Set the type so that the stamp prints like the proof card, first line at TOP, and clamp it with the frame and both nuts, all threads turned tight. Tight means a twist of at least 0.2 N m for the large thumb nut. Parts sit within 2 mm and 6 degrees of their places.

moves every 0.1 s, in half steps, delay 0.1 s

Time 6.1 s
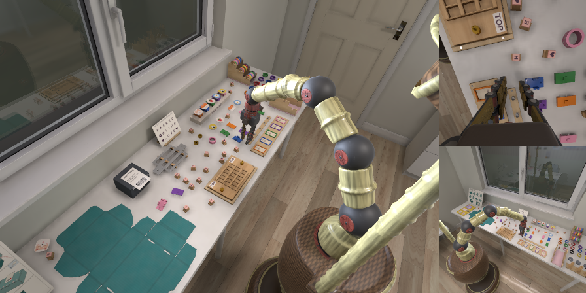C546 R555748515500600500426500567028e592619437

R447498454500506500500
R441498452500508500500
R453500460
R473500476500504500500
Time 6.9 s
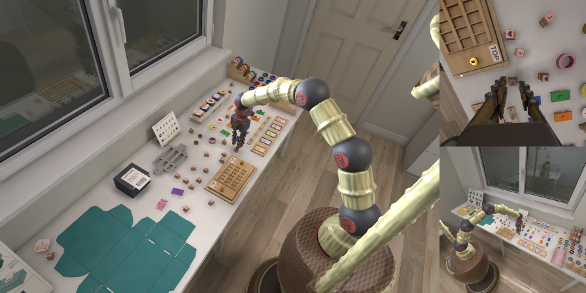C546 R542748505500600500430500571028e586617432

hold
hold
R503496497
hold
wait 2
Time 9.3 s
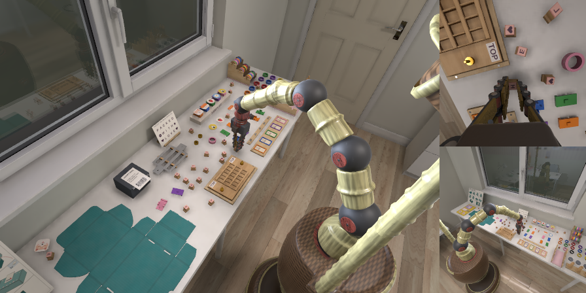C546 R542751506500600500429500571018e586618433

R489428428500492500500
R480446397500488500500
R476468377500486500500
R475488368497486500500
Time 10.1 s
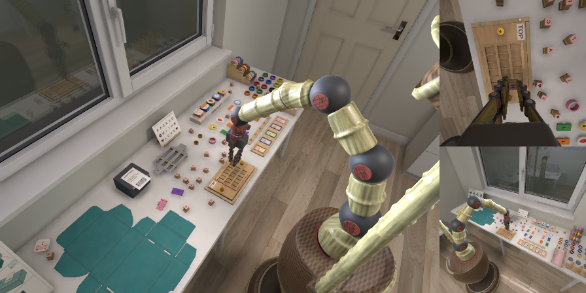C546 R533739460500600501418500557018e586599404

R490516435497492500500
R495514470
hold
hold
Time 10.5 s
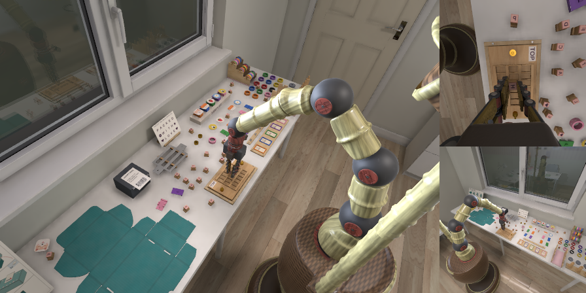C546 R531742452500600500416500554018e585598401

R504496499
hold
hold
R496500496
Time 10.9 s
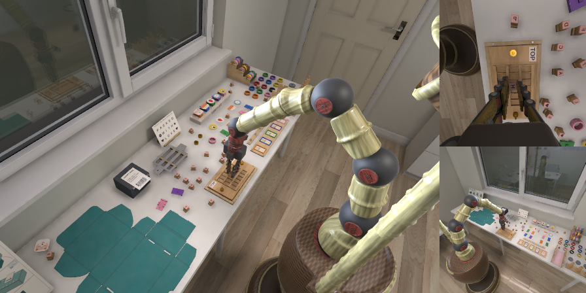C546 R531742451500600500416500554018e585598401

R491506495
R494518494
R500528497
R503530500
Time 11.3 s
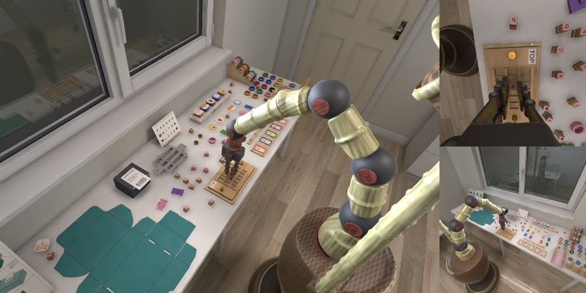C546 R530746451501600500416501554018e583600402

R503524500
R503520500501500501500
R503516500
R503510500
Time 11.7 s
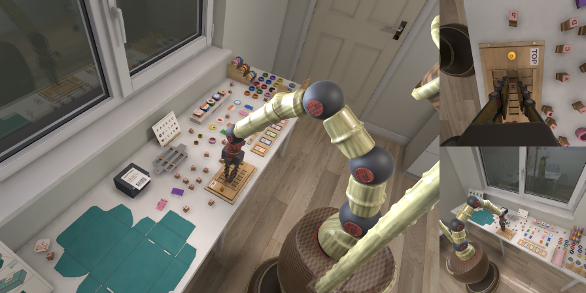C546 R530751451500600500416500554018e581603404

hold
hold
R503502500500500500510
R503502500500500500505
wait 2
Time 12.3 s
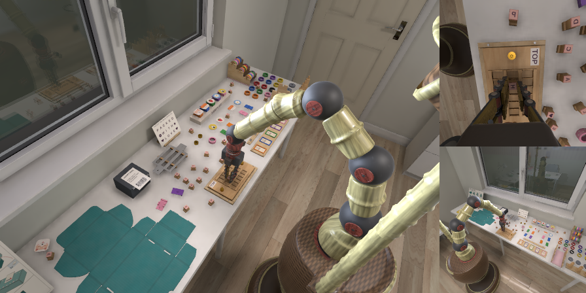C546 R530751451500600500416500554018e581603404

hold
hold
R501492499
R501492499
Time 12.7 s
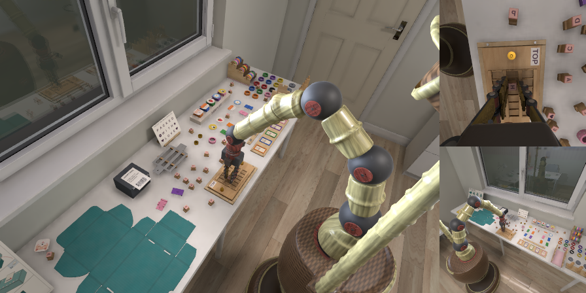C546 R530752451500600500416500554023e580603404

R503482500
R503468500
R492456506
R475456515
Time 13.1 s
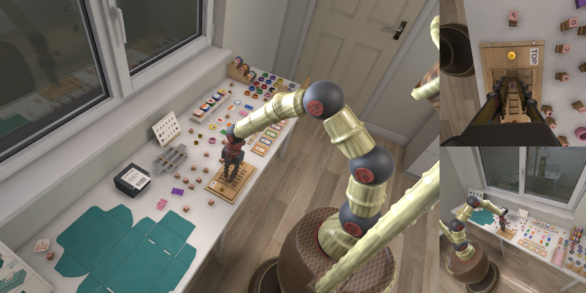C546 R530748451500600500416500554023e582601403

R447468532500498500505
R419488550500496500500
R401506560500496500500
R396516561500496500500
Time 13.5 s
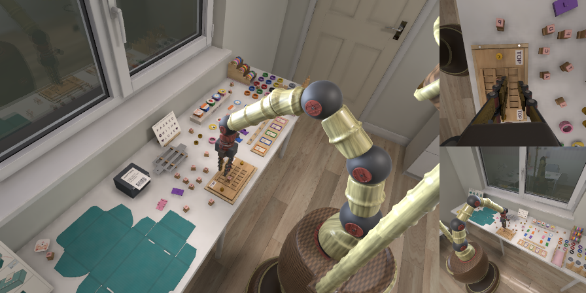C546 R519742457500600500415500553023e578604405

R417524548
R451532528500498503500
R480528512
R497512503
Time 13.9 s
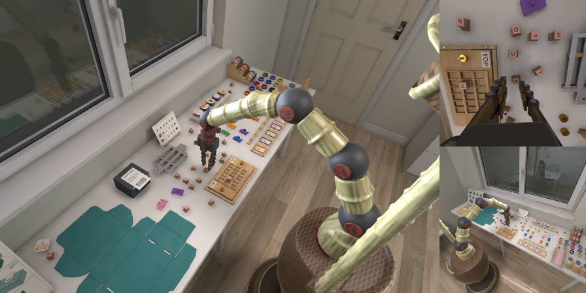C546 R501749467501600499414501551028e565617414

hold
R503498500501500501500
R503498500
R503504500
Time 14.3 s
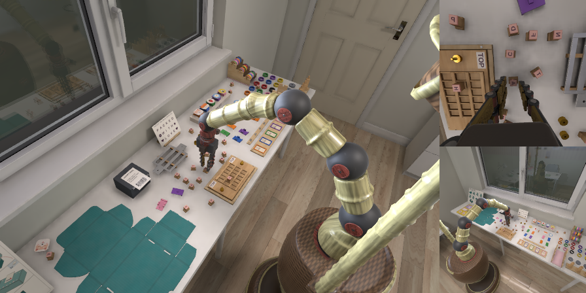C546 R501750467500600500414500551028e565617414

R501514499500498500500
R501522499
R501520499
R503512500501500501485
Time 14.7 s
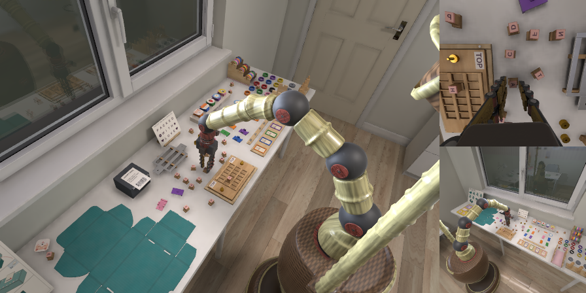C546 R501754467500600500413501550028e564619415

R503506500
R503502500
R503500500
hold
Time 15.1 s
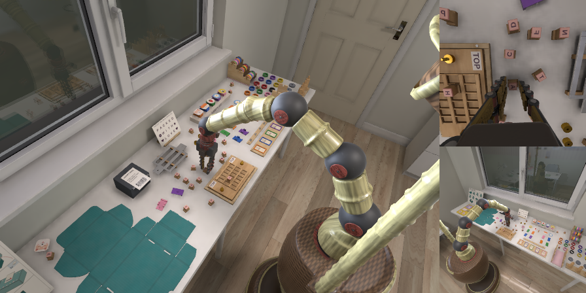C546 R501756467500600500413500550026e564620415

hold
hold
hold
R501496499500500500493
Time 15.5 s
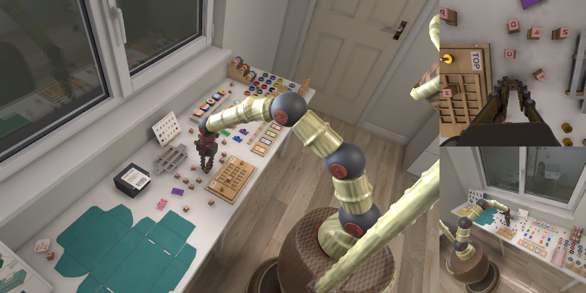C546 R501756467500600500413500550018e564620415

R501496499500500500504
hold
R503496500
hold
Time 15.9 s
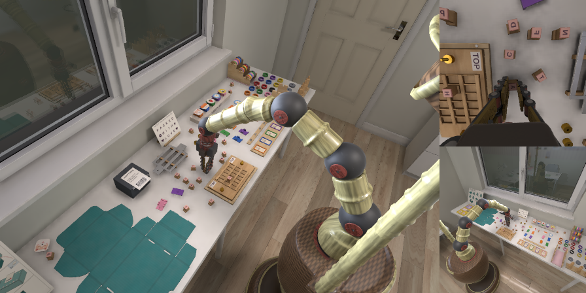C546 R501756467500600500413500550018e564620415

hold
R504496501
hold
hold
hold
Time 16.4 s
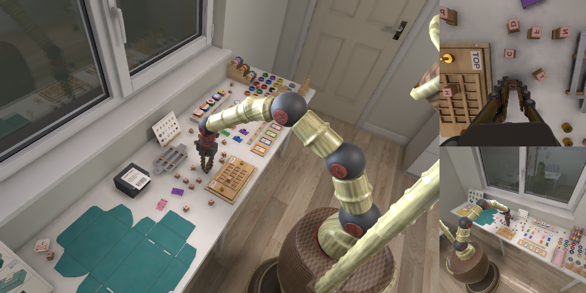C546 R501756468500600500413500550018e564620415

R503468500
R508440500
R538418504
R579424504499504499500
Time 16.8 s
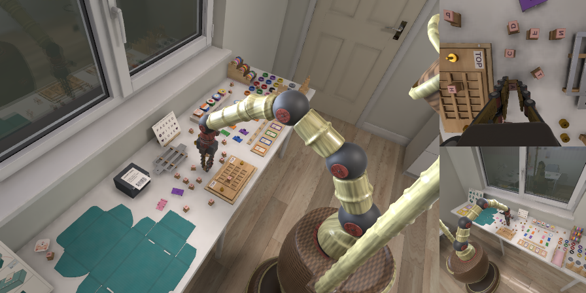C546 R501750468500600501413500550018e566617413

R616448509497506500500
R632478510499506499500
R609510508499504499500
R572522506
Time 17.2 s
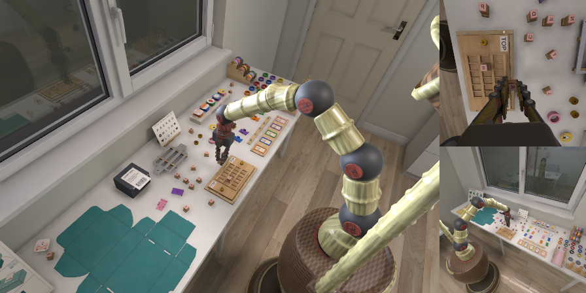C546 R525740469499600500415499553018e582604411

R534520502
hold
hold
hold
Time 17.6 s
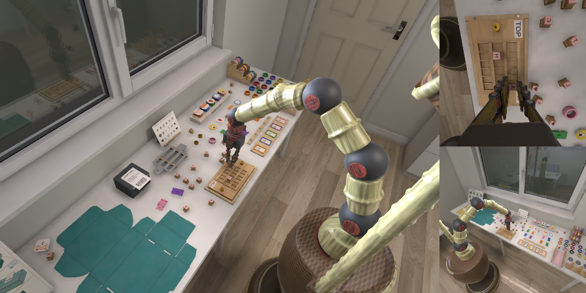C546 R531744470500600500415500553018e583604412

R503510497
R501524499
R501530499
R500524500501502501500
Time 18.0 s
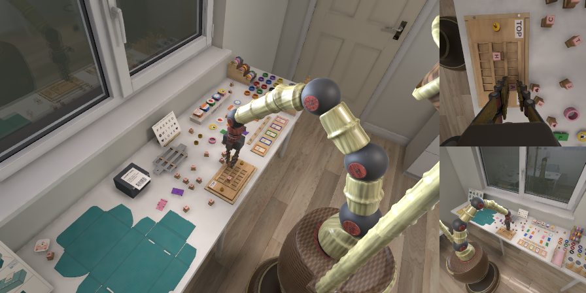C546 R531747470500600500415500553018e582607413

R503520500
R504516499
R504508499
hold
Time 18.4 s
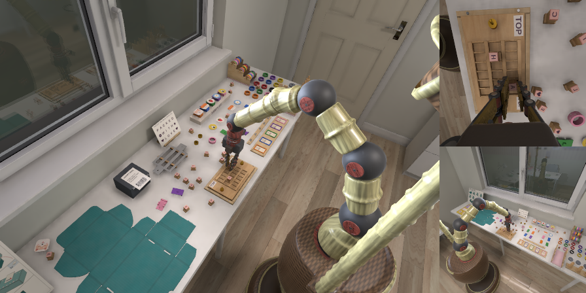C546 R531751470500600500416500554018e581608414

hold
R503500500500500500510
R503500500500500500505
hold
hold
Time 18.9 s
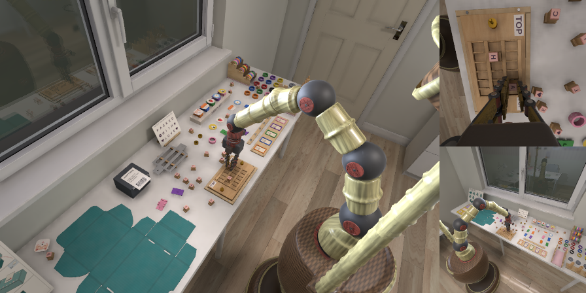C546 R531752470500600500416500554020e581608414

hold
hold
R501496499
hold
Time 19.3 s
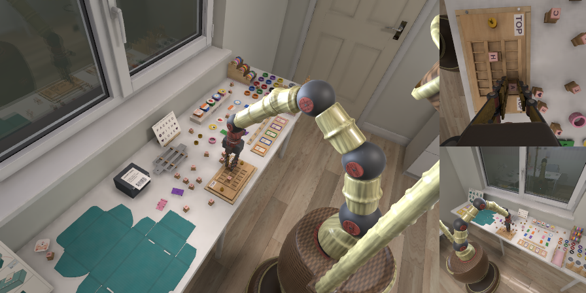C546 R531752470500600500416500554023e581608414

R501496499
R503492500
R503482500
R503468500
R497458509500504500500
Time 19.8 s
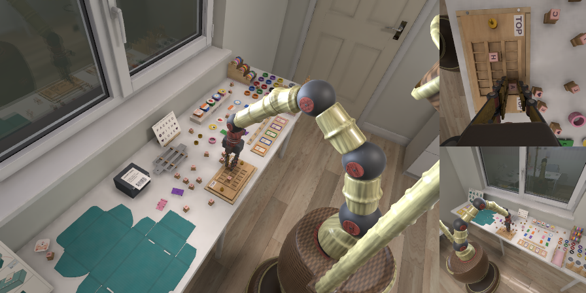C546 R531751470500600500416500554023e581608414

R489456523500510500500
R473472549500520500505
R459498572500532500500
R459522572500534500500
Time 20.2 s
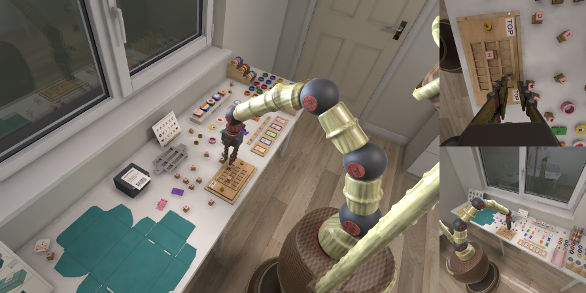C546 R528743474500600501420499560023e581607414

R474534547500522500500
R493530519500510500500
R501512501
hold
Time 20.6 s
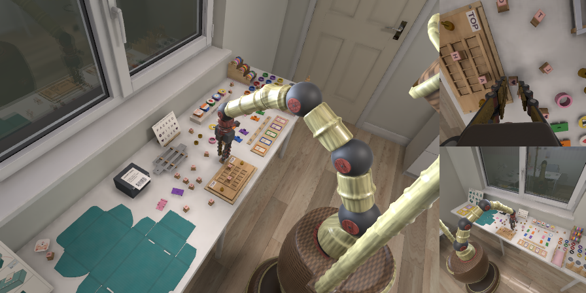C546 R522750485501600499431501573028e576616422

R501496499
hold
hold
hold
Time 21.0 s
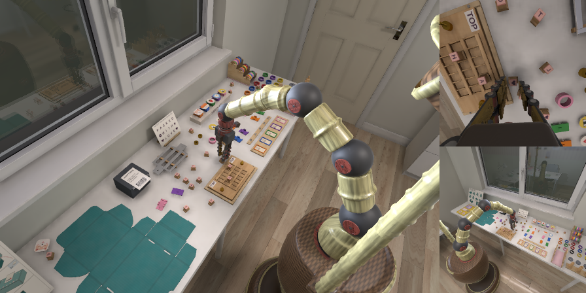C546 R522750485501600500431500573028e576616422

hold
R503506500
R501516501501498501500
R503522500
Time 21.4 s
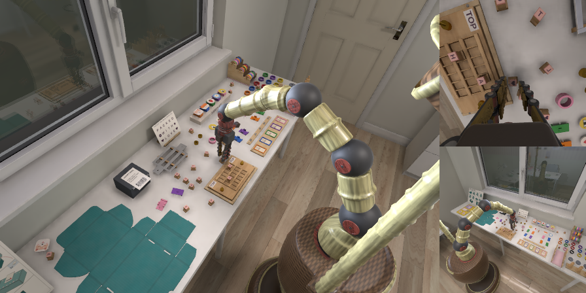C546 R522752485500600500431500572028e575617423

R503516500499500501485
R503510500499500501500
R503506500
hold
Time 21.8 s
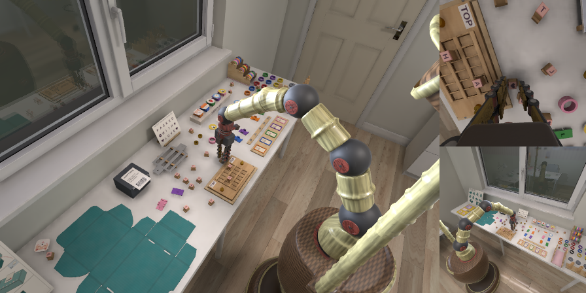C546 R522755485500600500431500572028e575618424

hold
hold
hold
hold
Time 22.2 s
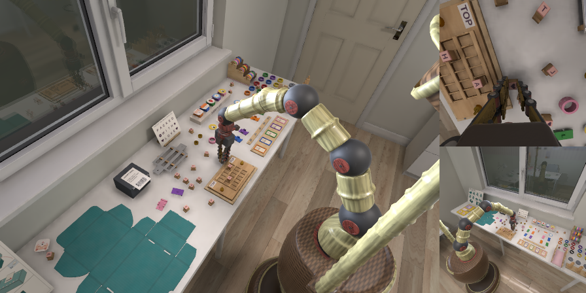C546 R522755485500600500431500572018e575619424

hold
R503476500
R504454499500500500493
R518430487500496500500
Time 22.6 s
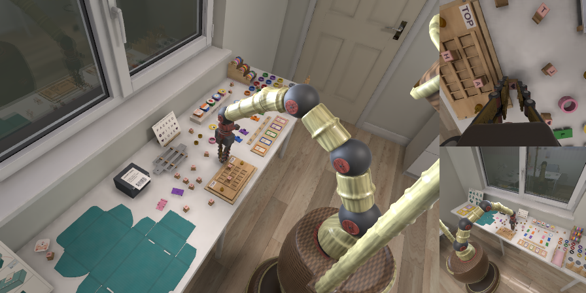C546 R522751485500600500431500572018e576616422

R539424471500490500504
R567438453500484500500
R589466436500480500500
R599492429499476499500
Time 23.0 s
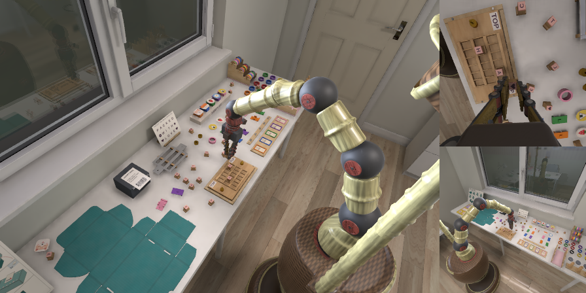C546 R531740478499600501425499566018e583607416

R593500432499476499500
R571510449499482499500
R545518468499490499500
R521514487
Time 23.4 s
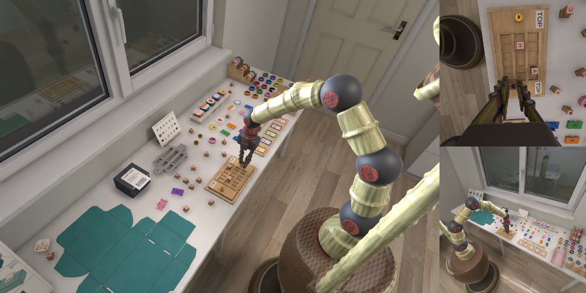C546 R548742466499600501416499555018e593598407

hold
hold
hold
R501510499
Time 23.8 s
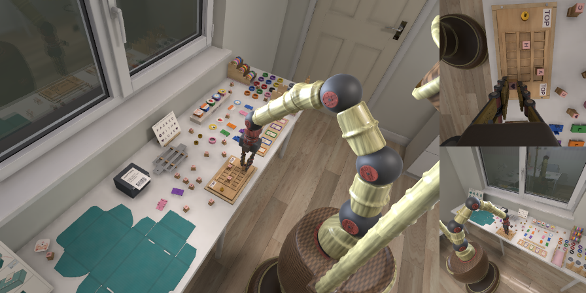C546 R549743465500600500416500554018e593598407

R503526500
R503532500
R501526501
R503518500
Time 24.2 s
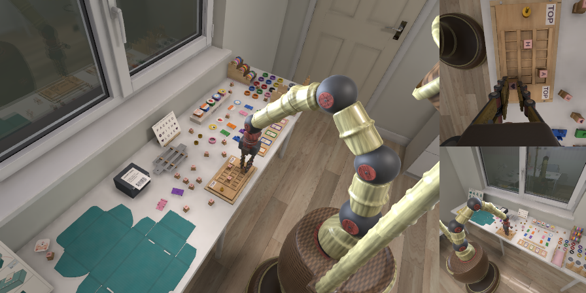C546 R549749465500600500416500554018e591601410

R503516497
R504512499
hold
hold
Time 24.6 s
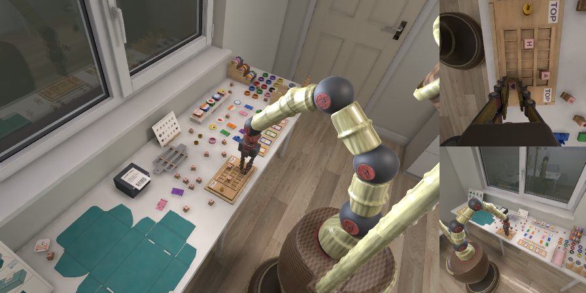C546 R549751465500600500416500554018e591602411

R503502500500500500510
R503502500500500500505
hold
hold
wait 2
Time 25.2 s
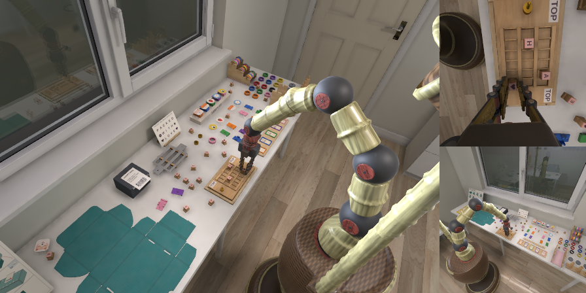C546 R549752465500600500416500554023e590603411

hold
R501492499
R501480499
R501462501
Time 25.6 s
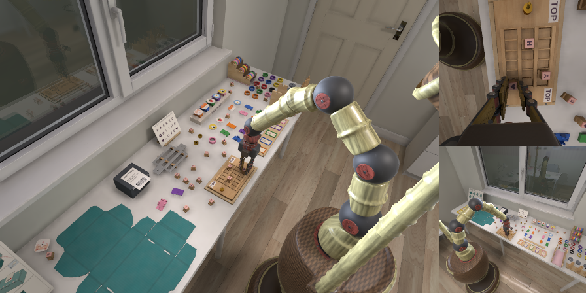C546 R549751465500600500416500554023e591602411

R493454513500506500500
R474456536500516500500
R452472565500528500505
R431490592500540500500
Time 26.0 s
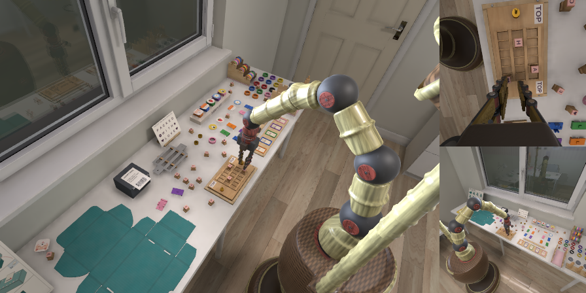C546 R546743469500600500420500560023e592600409

R420504606500546500500
R417512609500548500500
R434522589501542501500
R457532559501528501500
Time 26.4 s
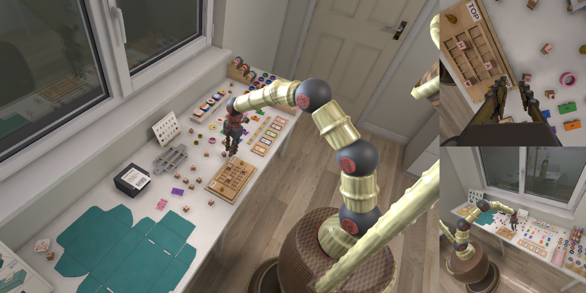C546 R529745491501600499443501582028e582612422

R481530529503514503500
hold
hold
hold
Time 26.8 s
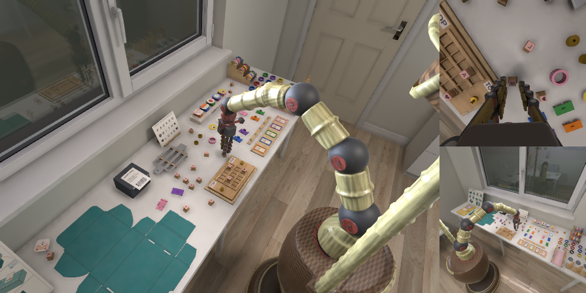C546 R525750496500600500451500587028e578619428

R503500500500500500500
hold
R501498499
R501502499500502500500
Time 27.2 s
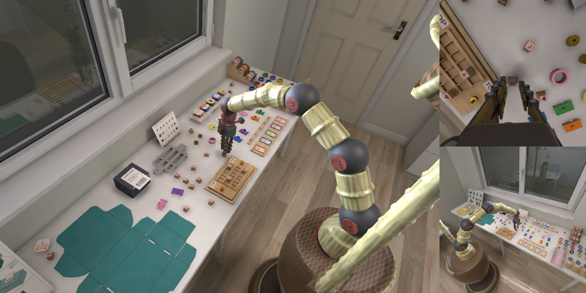C546 R525750497500600500451500587028e577620428

R501512499500504500500
R503520500500504500500
R503520500
R503514500500500500485
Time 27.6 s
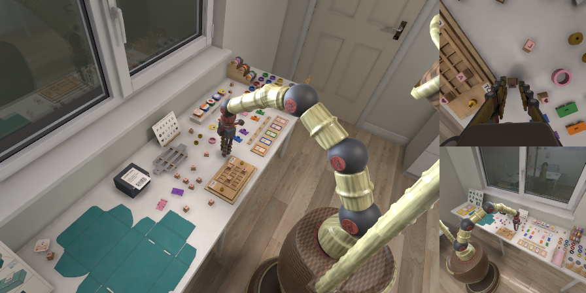C546 R525754497500600500453500589028e577621429

R503508497
R501504499
hold
R503498500
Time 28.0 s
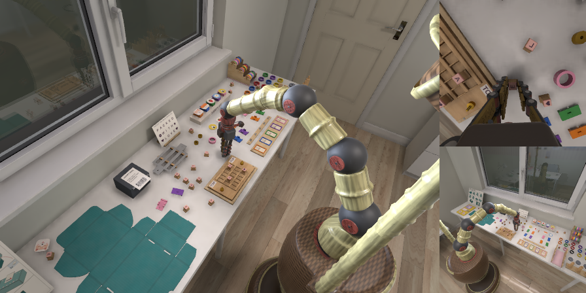C546 R525756497500600500453500588018e576623430

hold
hold
R501496499501500501493
R501496499501500501504
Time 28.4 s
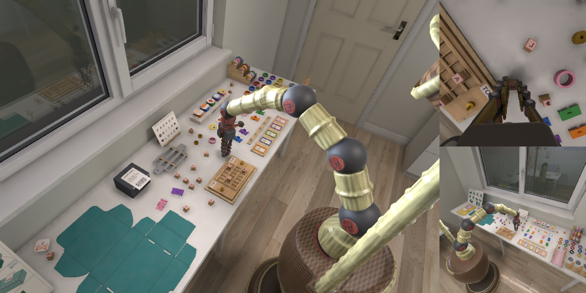C546 R525756497500600500453500588018e576623430

hold
hold
R503472500
R503446494500498500500
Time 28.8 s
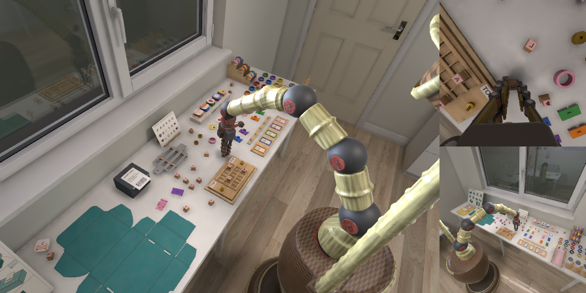C546 R525755496500600500453500588018e577622429

R499424469500488500500
R497424434499476499500
R495444398499464499500
R492470376499456499500
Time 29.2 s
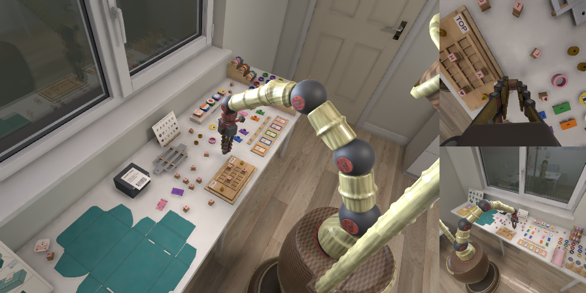C546 R525742488500600501444499583018e579613422

R493494366499452499500
R493502371497454500500
R495512401497464500500
R499520438499476501500
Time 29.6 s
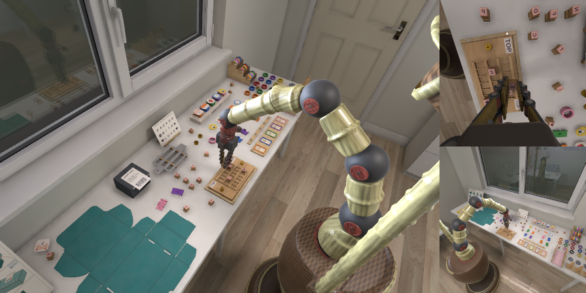C546 R523741459500600501419500558018e580603405

R501518473499488501500
R503508491
hold
hold
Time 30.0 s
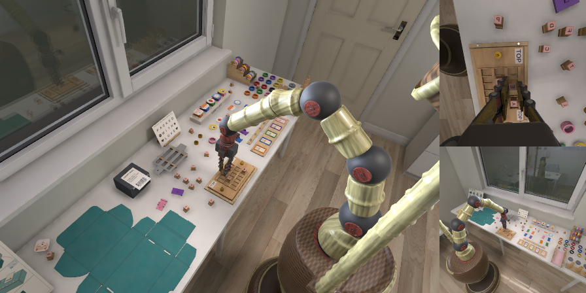C546 R522744456500600500416500554018e580603405

R501508499
R501520499
R501528499
R500524500
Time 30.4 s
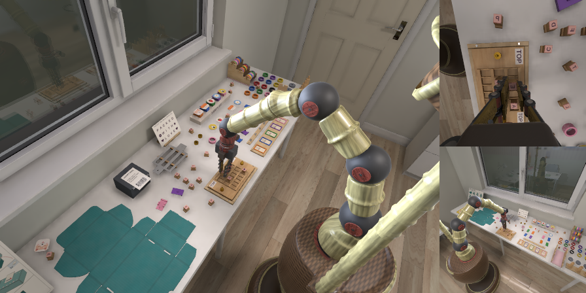C546 R522747456500600500416500554018e579604405

R503520500
R504516499
R504510499
R503508500
